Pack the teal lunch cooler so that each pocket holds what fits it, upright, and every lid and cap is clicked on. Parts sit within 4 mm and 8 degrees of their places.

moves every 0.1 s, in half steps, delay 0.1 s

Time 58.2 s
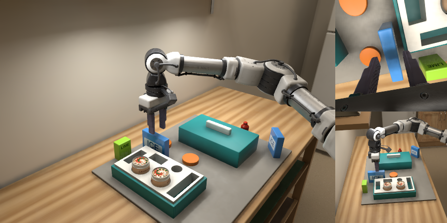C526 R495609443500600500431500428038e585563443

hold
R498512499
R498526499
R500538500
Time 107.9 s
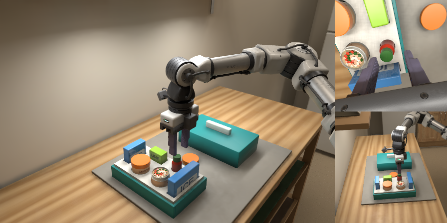C526 R512606412499600500566500575050e598550442

R539510580
R538526578
R531552564
R521572546
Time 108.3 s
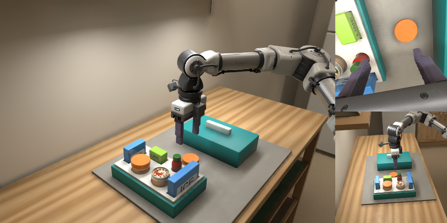C526 R520607428499600500566500575071e610553444

R512578527
R506568511
R503548503
R502530501
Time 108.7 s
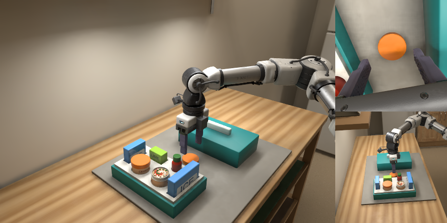C526 R523622435500600500566500575071e614561446

R500514500
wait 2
R500500500
R500502500
R499508502
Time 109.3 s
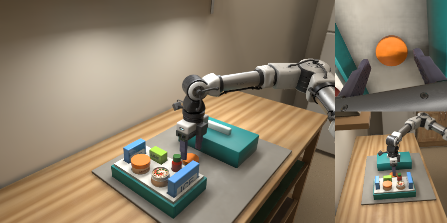C526 R523626435500600500566500575071e614563446

R499518502
R499526502
R500530500
R500524500
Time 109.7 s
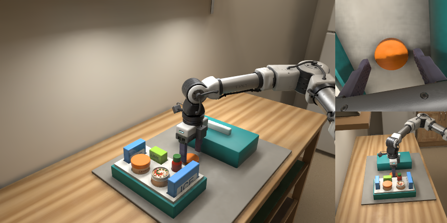C526 R523630436500600500566500575071e613564447

R500514500
R500506500
hold
hold
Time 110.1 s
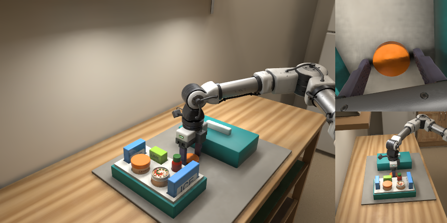C526 R523634436500600500566500575071e613566447

R500500500498500499460
R500500500498500499460
R500500500500500500460
hold
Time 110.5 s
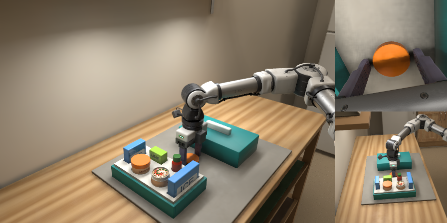C526 R523634436500600500566500575064e613566447

R500500500500502500460
R500500500500502500490
R500500500500500500490
R500500500500498500490
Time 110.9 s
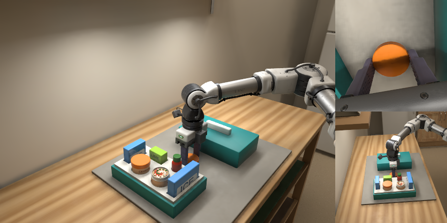C526 R523634436500600500567500574055e613566447

hold
hold
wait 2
R500486500
R498468499
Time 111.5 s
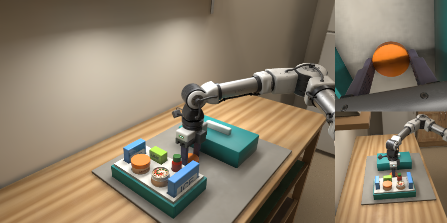C526 R523634436500600500566500575055e613566447

R496440494
R492420488
R484412476
R475416461e472464490
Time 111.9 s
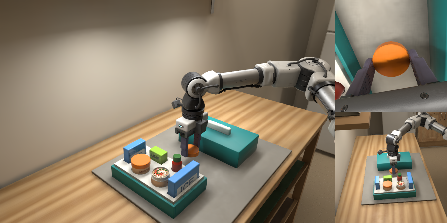C526 R522622434500600500566500575055e613560446

R465432444
R456452431
R451472422
R449488417
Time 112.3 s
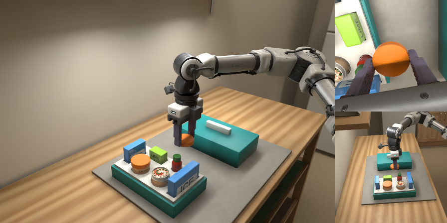C526 R515607423500600500566500575055e604553443

R447500416
R449510417500502500500e425498483
R455518428e430526491
R464522443e441538496
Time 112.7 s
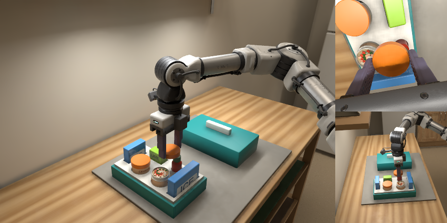C526 R504606404500600500567500575055e588550440

R478524465e464526498
R492520483e484512497
R498512495
hold
